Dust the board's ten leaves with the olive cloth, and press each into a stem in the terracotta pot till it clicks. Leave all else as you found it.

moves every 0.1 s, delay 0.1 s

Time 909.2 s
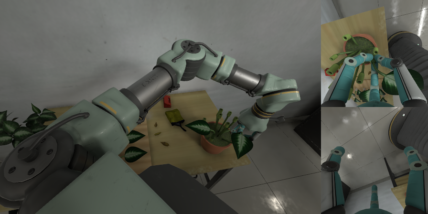C546 R615621207500600500435500576142t500418647i571541647m429541647e607549138 L577618329497600507547507412005t500508647i511494646m490495646e512543342 E540546

L498492500
L498489500
L498488500
L498490499
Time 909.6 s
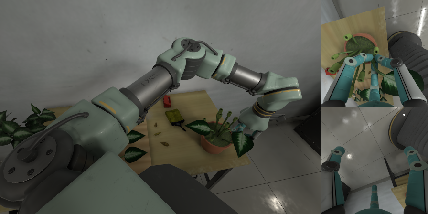C546 R615621207500600500435500576142t500418647i571541647m429541647e607549138 L577616329497600506547507412006t500508647i511494646m490495646e512541342 E540546

hold
L499496500
hold
hold
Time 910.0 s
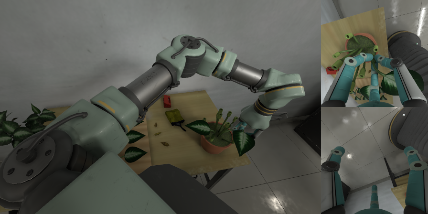C546 R615621207500600500435500576142t500418647i571541647m429541647e607549138 L577614329497600506547507412006t500508647i511494646m490495646e512540342 E540546

hold
L498503500499501499500
L498507500
L498509500499501499500
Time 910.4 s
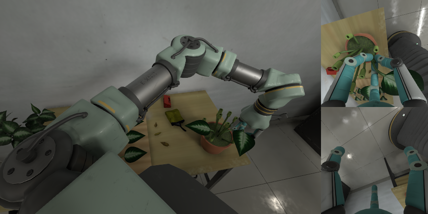C546 R615621207500600500435500576142t500418647i571541647m429541647e607549138 L577615329497600506546506412006t500508647i511494646m490495646e512540342 E540546

L498508500500501499500
L498508500
L498507500
hold
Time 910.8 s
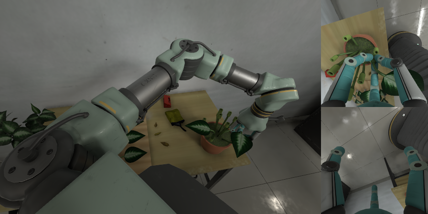C546 R615621207500600500435500576142t500418647i571541647m429541647e607549138 L577618329498600506545506411006t500508647i511494646m490495646e511543343 E540546

L498504500t501485492i482511488m517509489
Lt501485492
Lt501485492
Lt501486492
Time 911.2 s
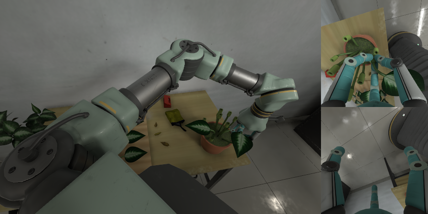C546 R615621207500600500435500576142t500418647i571541647m429541647e607549138 L577618329499600506545506411006t500508647i511494646m490495646e511543343 E540546

L498503500t501486492
L498498500t501486492
L498492500t501486492
L498489500t501486492
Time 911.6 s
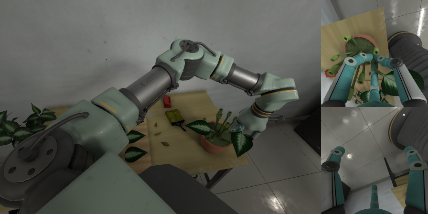C546 R615621207500600500435500576142t500418647i571541647m429541647e607549138 L577617329498600506545506411006t500508647i511494646m490494646e511542343 E540546

L498487499t501486492
L498491499t501486492
L498493499t501486492
Lt501486492
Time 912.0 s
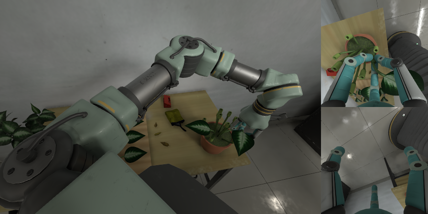C546 R615621207500600500435500576142t500418647i571541647m429541647e607549138 L577614329498600506545506411006t500508647i511494646m490494646e511541343 E540546

Lt501486492
Lt501486492
Lt502486492
Lt502486492
Lt502486492
L499503500500499500500t502486492
L499507499500498501500t502486492
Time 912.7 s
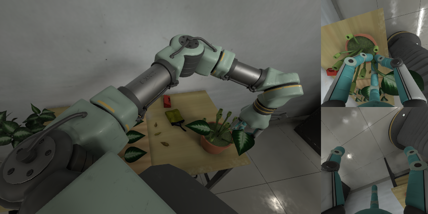C546 R615621207500600500435500576142t500418647i571541647m429541647e607549138 L577614329498600506546506411006t500508647i511494646m490494646e511540343 E540546

L499510499t502486492
L499508499500499500500t502486492
L498508500t502486492
L498507500t502486492
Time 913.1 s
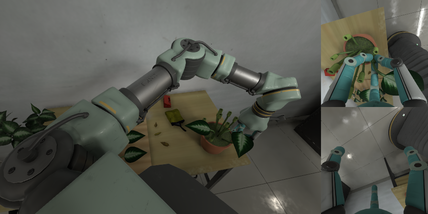C546 R615621207500600500435500576142t500418647i571541647m429541647e607549138 L577617329497600506547506412006t500508647i511494646m490494646e512542342 E540546

Lt502486492
Lt502486492
Lt502486492
Lt502486492
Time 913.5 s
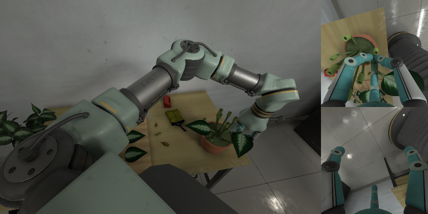C546 R615621207500600500435500576142t500418647i571541647m429541647e607549138 L578618329498600506547506412005t500508646i511494646m490494646e512543343 E540546

L498504500t502486492
L498503500t502486492
L497498500t502486492
L497492500t502486492
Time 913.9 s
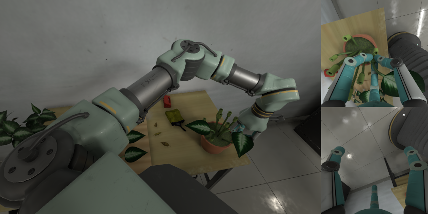C546 R615621207500600500435500576142t500418647i571541647m429541647e607549138 L578618329498600506547506412006t500508646i511494646m490494646e512543343 E540546

L498489500t502486492m517509489
L499488499t502486492
L498491499t502486492
L498493499t502486492
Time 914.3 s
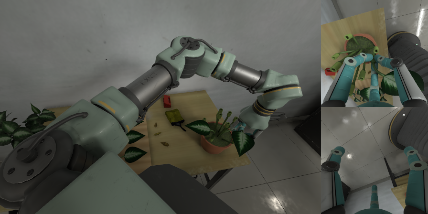C546 R615621207500600500435500576142t500418647i571541647m429541647e607549138 L577615329497600505547506412006t500508646i511494646m490494646e511541342 E540546

Lt502486492
Lt502486492
Lt502486492
Lt502486492
Lt502486492
Lt502486492
L498503499499502500500t502486492
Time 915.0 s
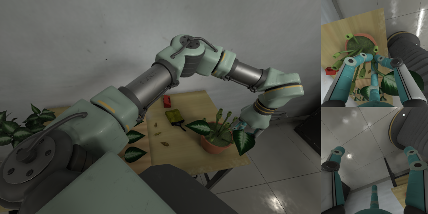C546 R615621207500600500435500576142t500418647i571541647m429541647e607549138 L577614329497600505547506412006t500508646i511494646m490494646e511540342 E540546

L498507499499503500500t502486492
L498509499499503500500t502486492
L499508500t502486493i481511488m517508490
L499507499t502486493
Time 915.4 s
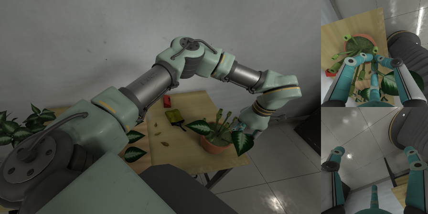C546 R615621207500600500435500576142t500418647i571541647m429541647e607549138 L577617328497600504544505411006t500508646i511494646m490494646e511542342 E540546

L499507499t502486492
Lt502486492
L498504500t502486492
Lt502486492
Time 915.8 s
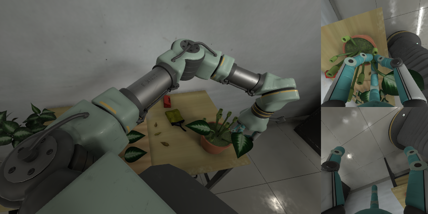C546 R615621207500600500435500576142t500418647i571541647m429541647e607549138 L577618328498600505544505410006t500508646i511493646m490494646e512543343 E540546

Lt502487492
Lt502487492
L497503500t502487493
L497498500t502487493
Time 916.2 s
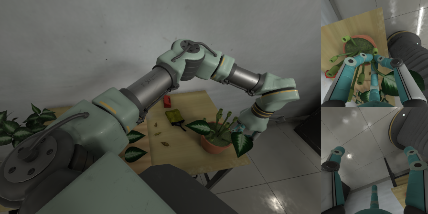C546 R615621207500600500435500576142t500418647i571541647m429541647e607549138 L578618329498600505544505410006t500508646i511493646m490494646e512543343 E540546

L498492500t502487493
L498489500t502486492
L498487499t502486492
L498491499t502486492
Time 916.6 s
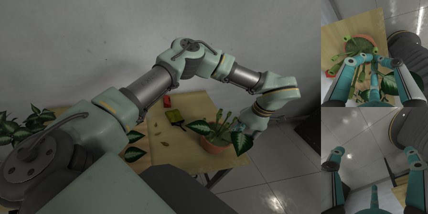C546 R615621207500600500435500576142t500418647i571541647m429541647e607549138 L577616328497600504544505410006t500508646i511493646m490494646e511541342 E540546

L498493499t502486492
Lt502486492i481512487
Lt502486492
Lt502486492
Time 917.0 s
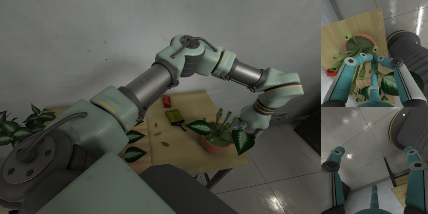C546 R615621207500600500435500576142t500418647i571541647m429541647e607549138 L577614328497600504544505410006t500508646i511493646m490494646e511540342 E540546

Lt502486492
Lt502486492
Lt502486492
L499503499497500499500t502486492
L499507498495501498500t502487492
L499510498t502487492
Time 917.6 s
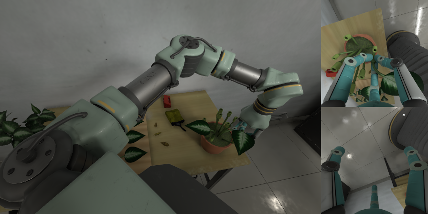C546 R615621207500600500435500576142t500418647i571541647m429541647e607549138 L577615328498600503544503410006t500508646i511493646m490494646e511540343 E540546

L499510499t502487493
L498511500t502487493
L498512500t502487493
L498513500t502486493
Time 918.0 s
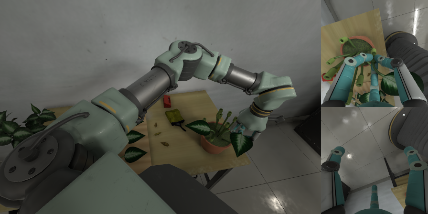C546 R615621207500600500435500576142t500418647i571541647m429541647e607549138 L577620328499600500543500410006t500508646i511494646m490494646e510545343 E540546

L498512500t502486493
L499510500t502486493
L498509500t502487493
L498509500t502487493
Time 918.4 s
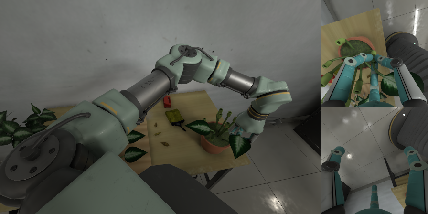C546 R615621207500600500435500576142t500418647i571541647m429541647e607549138 L578622328499600500543500410006t500508646i511494646m490494646e511547344 E540546

L498509500t502487493
Lt502487493
Lt500485491i482510489m517510488
hold
L498507500
L498502501
L498496501
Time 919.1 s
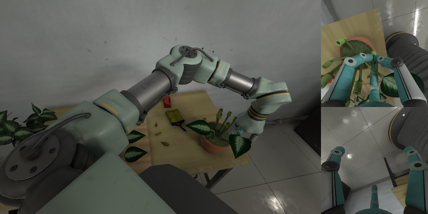C546 R616621207500600500435500576142t500418647i571541647m429541647e608549139 L578623328500600500543501410005t500507646i511493645m490494645e511547344 E540546

L498496500
L498496500
hold
hold
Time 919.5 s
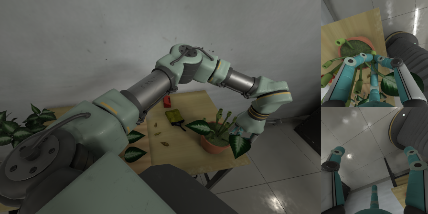C546 R615621207500600500435500576142t500418647i571541647m429541647e607549138 L577622327499600500543500410006t500508646i511493646m490494645e511546343 E540546

L498498500t500492496i491505495m509505495
L498499501t500499500i499500500m501500500
L498499502500498500500t500501500i501499500m499499500
L499499504500496500500t500502500i502499500m498499500
L499500506500495500500t500503499i503498499m497498499
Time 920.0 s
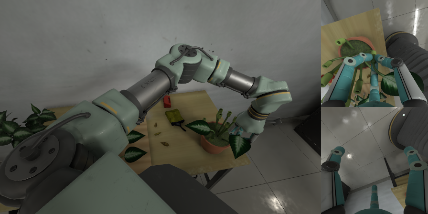C546 R615621207500600500435500576142t500418647i571541647m429541647e607549138 L577622328499600500544500410010t500510647i513493646m488493646e511546344 E540546

L500500507500495500500t500509499i506496500m494496500
Lt500513499i508495501m490494501
Lt500513499i505497501m493496501
Lt500506500i503499501m497498501
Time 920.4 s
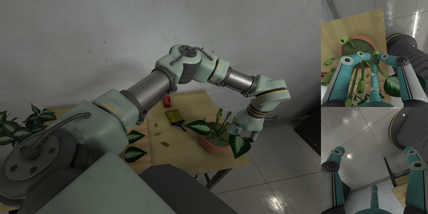C546 R615621207500600500435500576142t500418647i571541647m429541647e607549138 L578622330499600500549500413028t500522646i519489646m481489646e511547343 E540546

Lt500501500
L498498499t500498500i501500500
L498496499
L498484500
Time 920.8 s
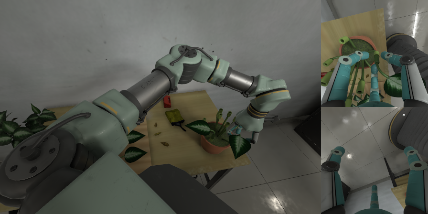C546 R615621207500600500435500576142t500418647i571541647m429541647e607549138 L578622330499600500549501413032t500525646i520488647m479488647e511547343 E540546

L498469500
L498453500
L493446501500498500500e494471501
L477447506500488500500e479471510
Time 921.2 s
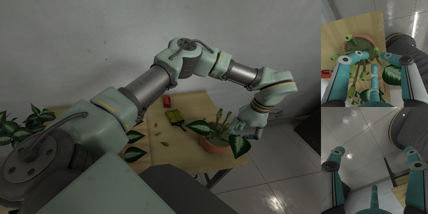C546 R615621207500600500435500576142t500418647i571541647m429541647e607549138 L577611330499600500549500413032t500524646i521488646m479488647e509538344 E540546

L457454512500477500500t500501500
L439468517500469501500t500499500
L430482519500467501500
L426494520500468501500
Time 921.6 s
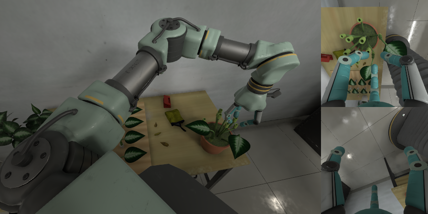C546 R615621207500600500435500576142t500418647i571541647m429541647e607549138 L562596334499600500572501430032t500524646i521488646m479488647e491530352 E540546

L426500520500471501500
L426504520500473501500
L426507520500475502500i499500500m501501500
L426510520500477502500m501500500
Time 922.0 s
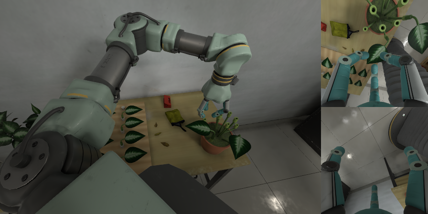C546 R615621207500600500435500576142t500418647i571541647m429541647e607549138 L539596341499600500590501457031t500523646i521488646m479488647e471531358 E540546

L427511521500478501500
L427513520500478501500
L427514520501479501500
L427516520501479501500
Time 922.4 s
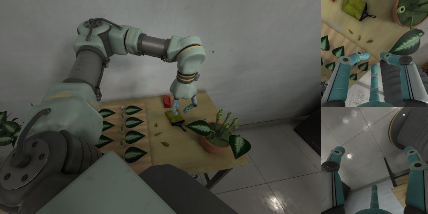C546 R616621207500600500435500576142t500418647i571541647m429541647e607549138 L509601349498600499599502489030t500523646i520488646m480488647e437537358 E540546

L428516520501480501500
L429517520500480501500
L429518519500480501500t500501501m500501500
L429519520501479501500t500497499i495503498m505503498
